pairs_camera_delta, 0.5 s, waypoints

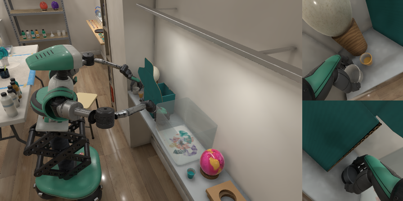R 72 138 1438, 11 82 56, 84 -38 39, 60, tips 15 11 125, 21 86 126, 4 86 125, -12 81 122, -27 84 109. L -135 -96 1762, -8 87 49, -92 13 -38, 56, tips 15 -13 125, 21 -82 126, 4 -85 125, -12 -80 122, -27 -81 109. Base. Camera 936, 2 -84 -55

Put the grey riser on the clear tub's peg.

R: position x=-54 y=-4 z=-25 rotation rx=-1.8 ry=+6.4 rz=+5.9 grip=-15 thumb thumb_x=+0 thumb_y=+8 thumb_z=-1 index index_x=+0 index_y=-6 index_z=-1 middle middle_x=+0 middle_y=-6 middle_z=-1 ring ring_x=+0 ring_y=-2 ring_z=+0 little little_x=+0 little_y=-2 little_z=+0 | L: position x=-41 y=-44 z=-47 rotation rx=+1.2 ry=+0.5 rz=+0.6 grip=-17 thumb thumb_x=-1 thumb_y=-10 thumb_z=-1 index index_x=+0 index_y=+6 index_z=+0 middle middle_x=+0 middle_y=+8 middle_z=-1 ring ring_x=+0 ring_y=+3 ring_z=+0 little little_x=+0 little_y=+3 little_z=+0
